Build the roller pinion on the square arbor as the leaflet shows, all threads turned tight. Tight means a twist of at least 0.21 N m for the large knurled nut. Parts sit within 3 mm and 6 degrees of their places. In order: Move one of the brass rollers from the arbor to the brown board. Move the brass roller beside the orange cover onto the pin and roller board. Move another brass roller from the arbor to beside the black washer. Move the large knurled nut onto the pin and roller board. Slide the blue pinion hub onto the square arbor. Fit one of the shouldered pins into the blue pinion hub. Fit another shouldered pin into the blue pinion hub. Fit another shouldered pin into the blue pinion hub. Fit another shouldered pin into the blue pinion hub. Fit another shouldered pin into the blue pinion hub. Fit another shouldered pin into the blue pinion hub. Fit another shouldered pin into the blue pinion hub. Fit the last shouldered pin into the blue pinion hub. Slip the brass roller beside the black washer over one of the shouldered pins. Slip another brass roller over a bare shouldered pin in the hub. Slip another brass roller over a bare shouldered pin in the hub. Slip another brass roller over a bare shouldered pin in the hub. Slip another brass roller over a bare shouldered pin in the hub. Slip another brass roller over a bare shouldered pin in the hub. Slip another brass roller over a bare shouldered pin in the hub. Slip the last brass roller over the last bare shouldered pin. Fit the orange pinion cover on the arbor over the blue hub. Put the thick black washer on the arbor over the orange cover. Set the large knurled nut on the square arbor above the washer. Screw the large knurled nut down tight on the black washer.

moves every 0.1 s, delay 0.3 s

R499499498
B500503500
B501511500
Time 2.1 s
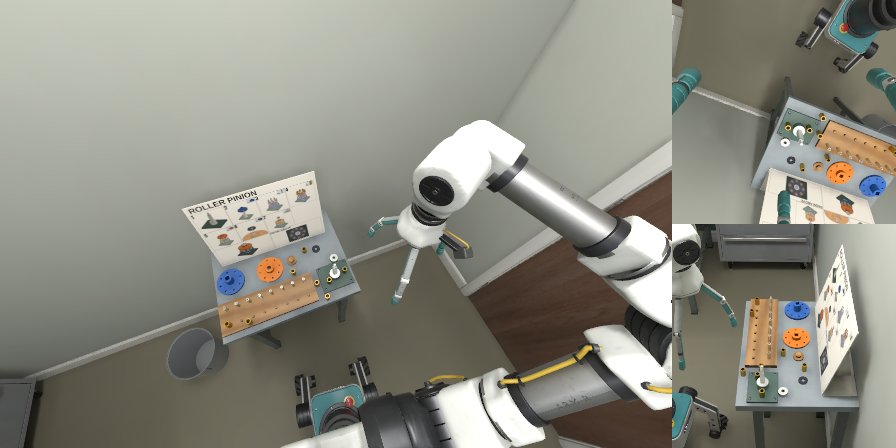C559 R537635309500600500403500476175t500404700i583548700m417548700e610583260

B503522500
B504533500
B505544500
B506552500
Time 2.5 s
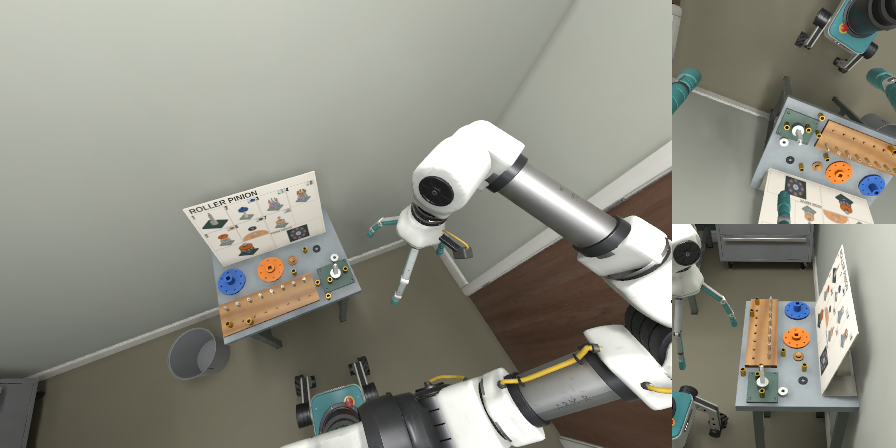C559 R535636308499600500403499476175t500404700i583548700m417548700e606582260

B507559500
B507564500
B507568500
B508570500
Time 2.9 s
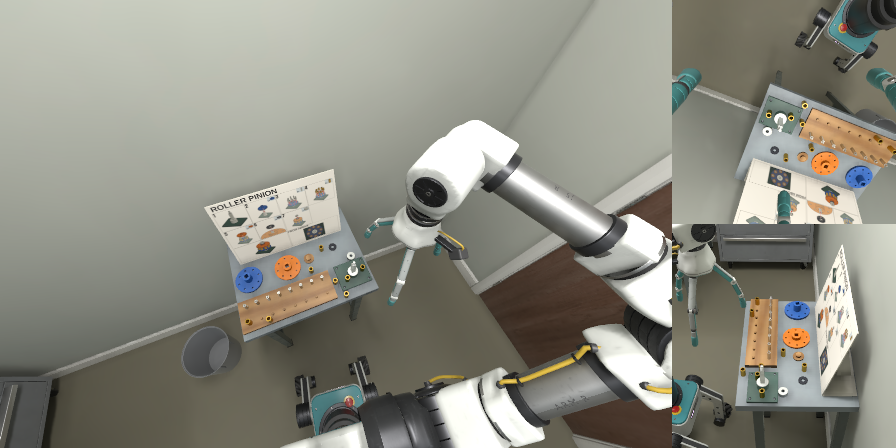C559 R534635308500600500403500476175t500404700i583548700m417548700e605581260

B508570500
R501499500 B508568500
B507565500
B507560500
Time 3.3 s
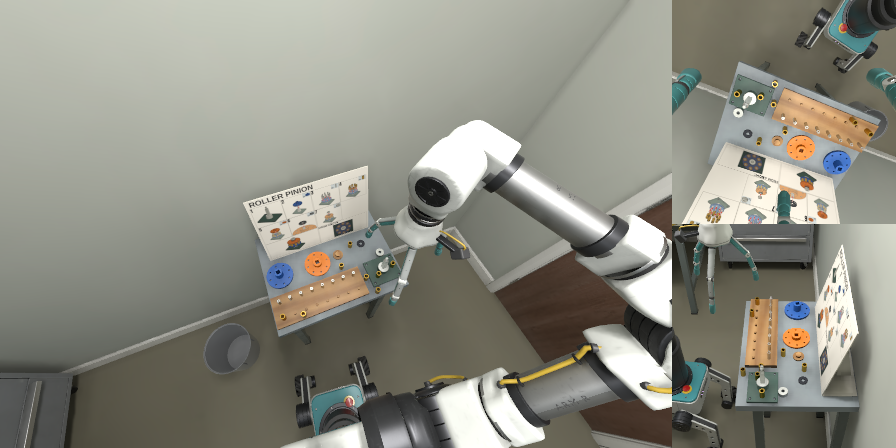C559 R536635308500600500403500476175t500404700i583548700m417548700e608582260

B506553500
B505544500
B504534500
B503523500
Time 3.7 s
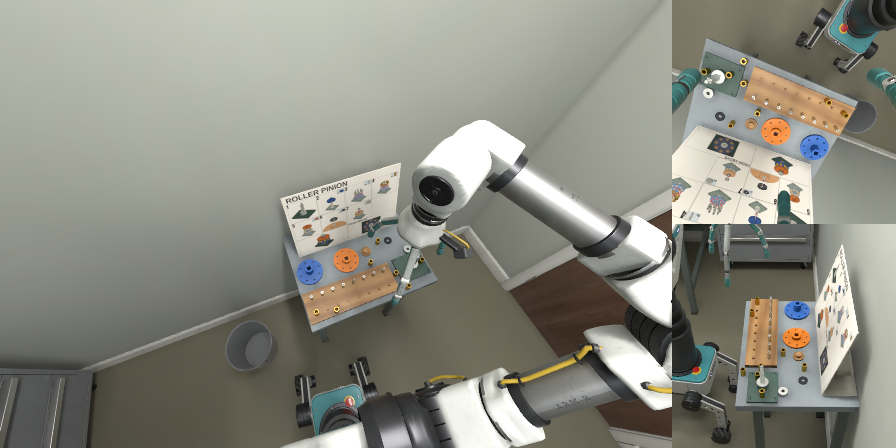C558 R538635309500600500403500476175t500404700i583548700m417548700e611583261

B501512500
hold
hold
hold
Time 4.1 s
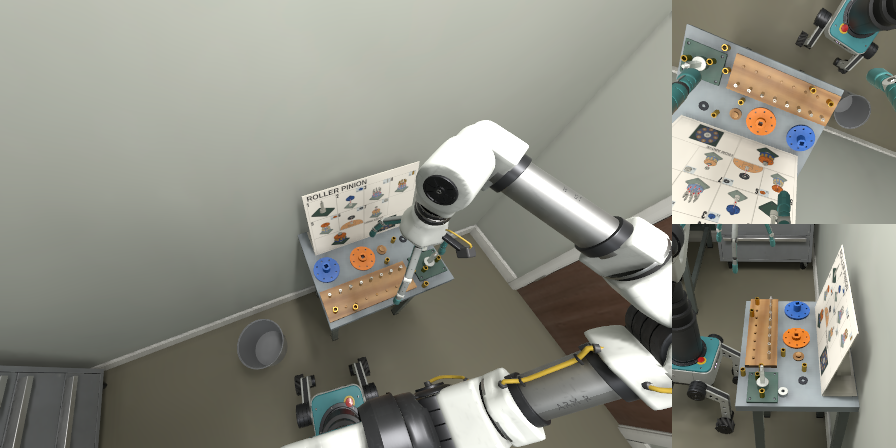C558 R539635309500600500403500476175t500404700i583548700m417548700e614583261

hold
hold
hold
hold
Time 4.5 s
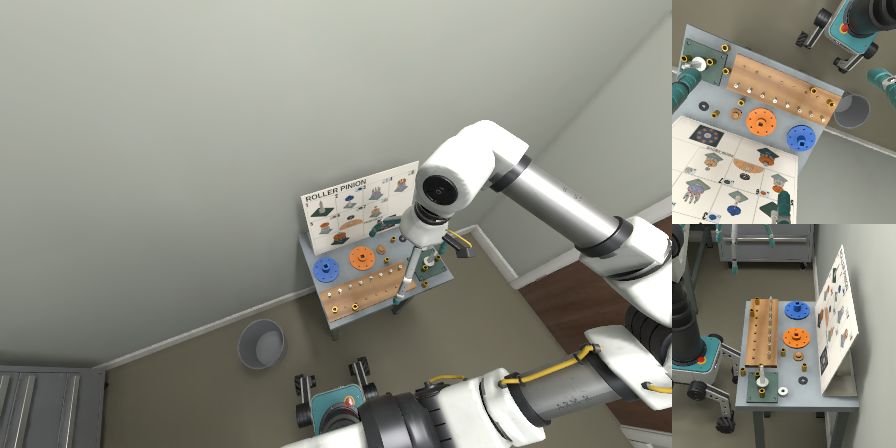C559 R538636309499600500403499476175t500404700i583548700m417548700e610583260

hold
hold
hold
hold
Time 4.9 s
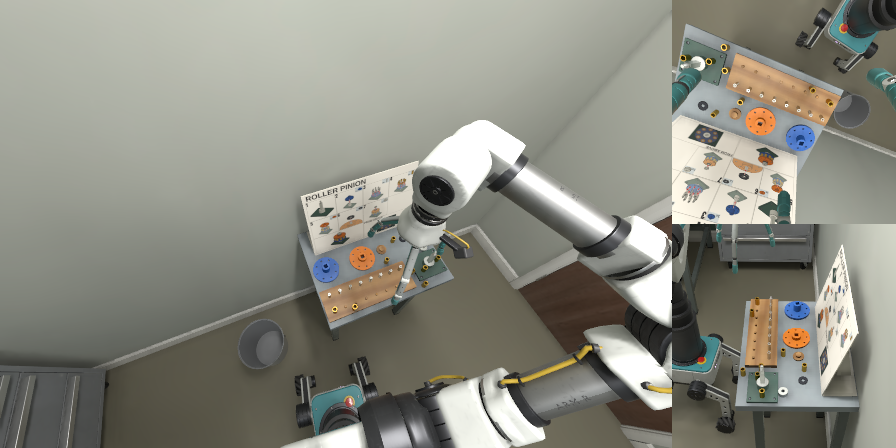C559 R537635309500600500403500476175t500404700i583548700m417548700e610583260

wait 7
R500500499
R505506502t500506500i495497500m505497500
R511514506t500512500i490494500m510494500
R517522511500499500500t500512500i490494500m510494500
R521527513t500511500i491495500m509495500
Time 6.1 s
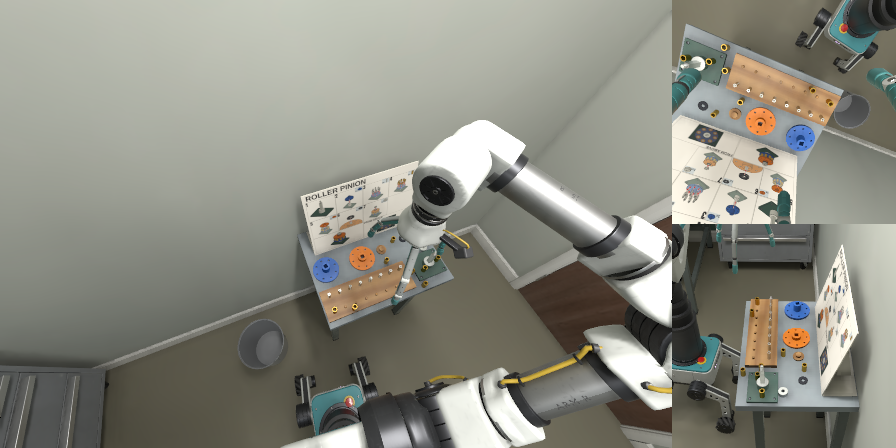C559 R537636309500600500403500476175t500404700i583548700m417548700e610583260

R522529514t500511500i490495500m510495500
R523529515500499500500t500511500i491495500m509495500
R523529515500498500500t500511500i491495500m509495500
R523529514t500511500i491494500m509494500e520527508
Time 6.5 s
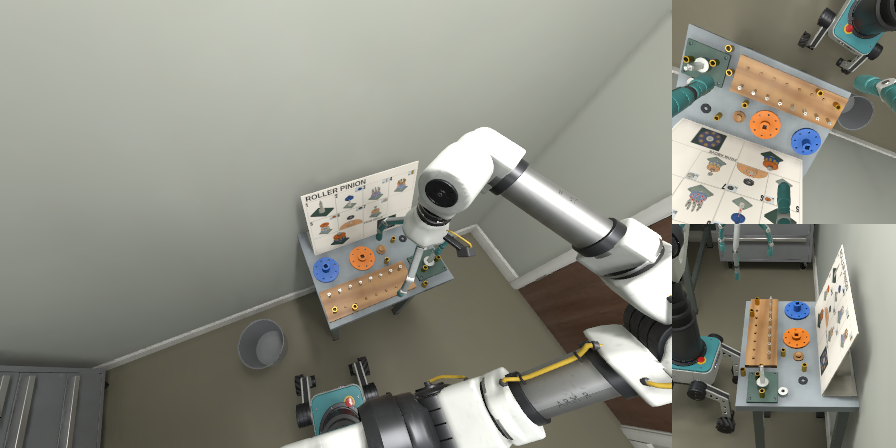C559 R543643313500600500403500475147t500421700i569540700m431540700e615588262

R523529514501498499500t500511500i491494500m509494500
R523529514t500511500i490494500m510494500
R523529515501498499500t500511500i490495500m510495500
R522529515t500511500i490495500m510495500
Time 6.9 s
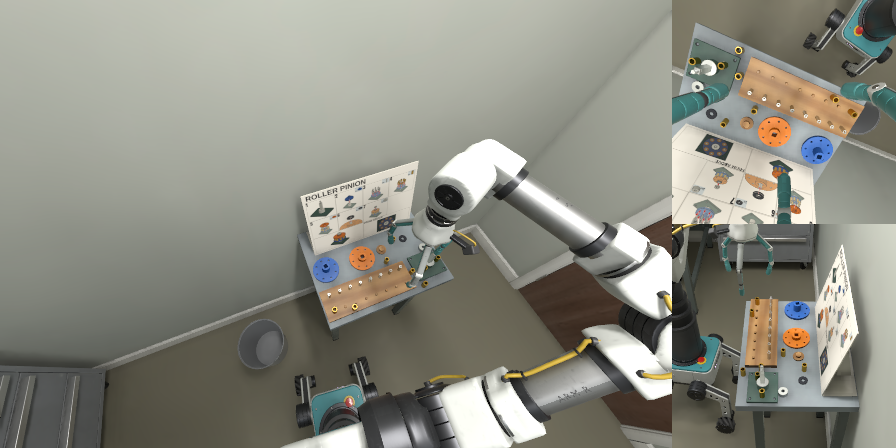C559 R550652318499600499404499473118t500436700i557533700m443533700e621596264

R523530515500498500500t500512500i490494500m510494500
R523530514500498500500t500512500i490494500m510494500
R523529514t500512500i490494500m510494500
R523529514501498499500t500512500i489494500m511494500
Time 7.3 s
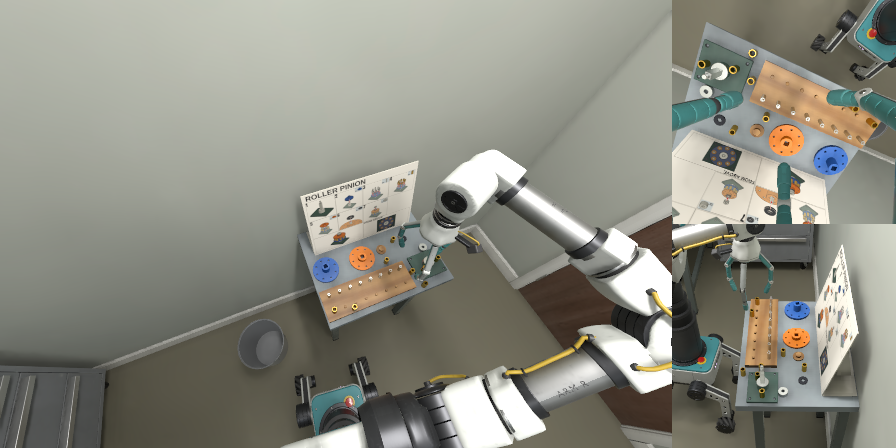C559 R558662323500600500404500472089t500451700i544526700m456526700e625603265

R523529515501498499500t500513500i489494500m511494500
R523529515t500513500i489494500m511494500e512527504
R523529515500498500500t500511500i489494500m511494500e512528504
R522529515i495497500m505497500
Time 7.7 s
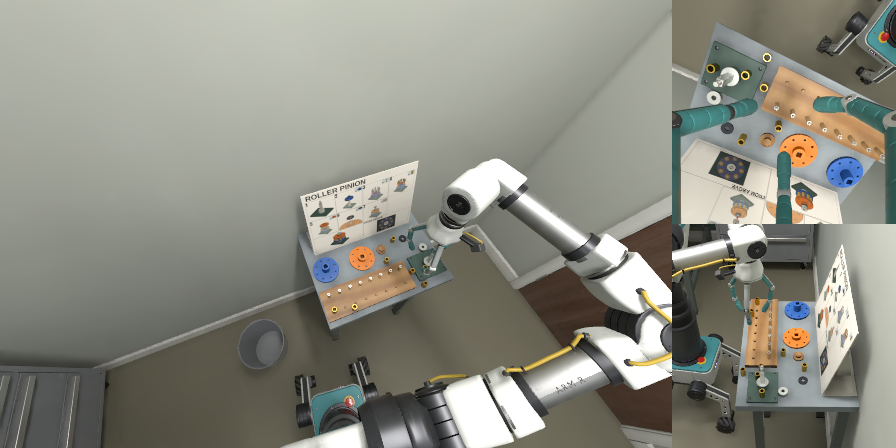C559 R566672328500600500405500470057t500467700i531518700m469518700e629610266

R523529514500498500500i495497500m505497500
R523529514t500504499i495497499m505497499
R523529514501498499500t500508498i490494497m510494497
R523529515t500499500i499499500m501499500
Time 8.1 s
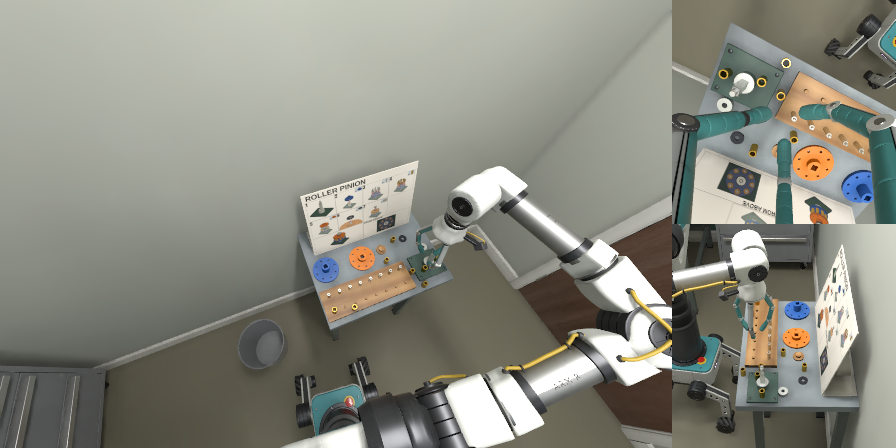C559 R573682333499600500405499468031t500480700i520512700m480512700e632618267

R523529515501498499500
R523529515
R523529514500498500500
R523529515
